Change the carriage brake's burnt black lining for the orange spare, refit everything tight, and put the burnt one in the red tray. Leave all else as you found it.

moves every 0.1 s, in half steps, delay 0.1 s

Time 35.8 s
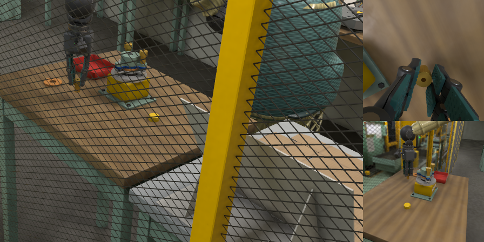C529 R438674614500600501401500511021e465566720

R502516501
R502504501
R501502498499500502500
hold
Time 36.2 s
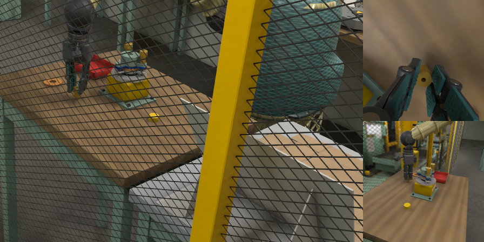C529 R439677614500600500401500516021e465567719

hold
R500500500
R500500500498500499514
hold
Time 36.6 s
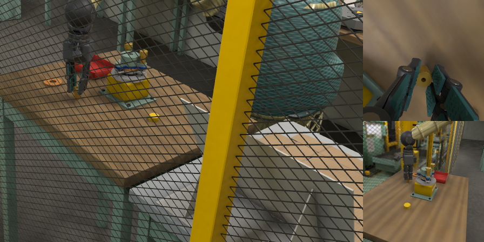C529 R439677614500600500401500517021e465567719

R502500501500500500500
hold
hold
R500498500
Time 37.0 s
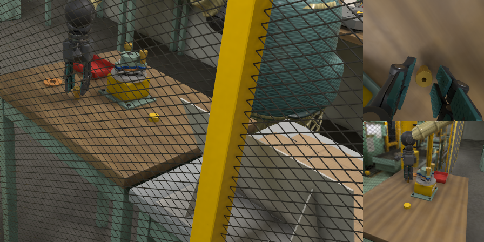C529 R439677614500600500401500517035e465567719

R500494500500502500500
R501474498500516500500e507490504
R503450499500534500500
R511426502500558500500
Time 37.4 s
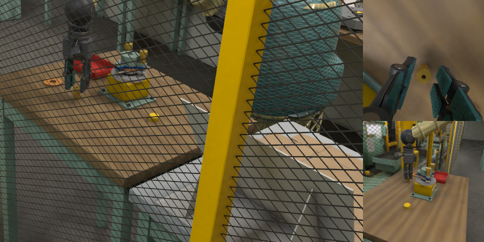C529 R439672614500600500404500529035e467564720

R520410505500578500500
R529402506500586500500e572432504
R535402507501588498500e578434503
R543408510501588498500e586434501
